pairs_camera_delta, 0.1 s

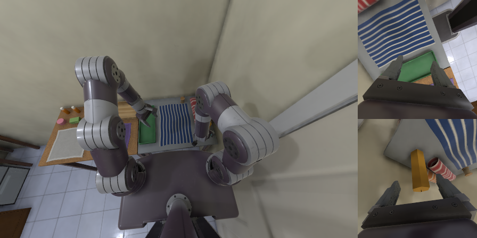R 180 71 826, 30 -4 95, -87 -42 26, 94. L -177 9 795, 25 52 82, -48 80 -36, 73. Base. Camera 917, 0 -49 -87

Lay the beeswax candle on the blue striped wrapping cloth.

R: position x=+4 y=-3 z=+25 rotation rx=+5.5 ry=+5.3 rz=+3.3 | L: position x=+0 y=+0 z=+0 | base forward=+0 left=+0 turn_left=+0.0
